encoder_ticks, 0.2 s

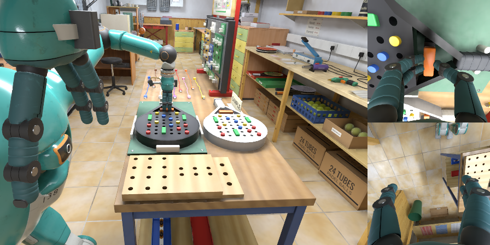R joints 21 139 41 99 -37 105 133, 353 -262 309, 0 0 -100, 0 100 0, 126, tips 0 -75 146, 12 74 147, -12 74 147. L joints 88 118 -66 113 -71 80 114, 387 475 44, -1 -1 -100, -11 99 0, 16, tips 0 17 145, 12 -16 146, -12 -15 146. Torso joints 386. Base. Camera 485 -477 445, -2 90 -44, 100 4 4
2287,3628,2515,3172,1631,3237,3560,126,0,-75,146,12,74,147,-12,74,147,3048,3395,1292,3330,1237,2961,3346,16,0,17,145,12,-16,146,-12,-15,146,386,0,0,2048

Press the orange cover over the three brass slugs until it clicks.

2286,3630,2515,3170,1632,3237,3560,126,0,-75,146,12,74,147,-12,74,147,3046,3393,1291,3331,1231,2959,3348,1,0,-7,133,12,3,137,-12,3,138,386,0,0,2048
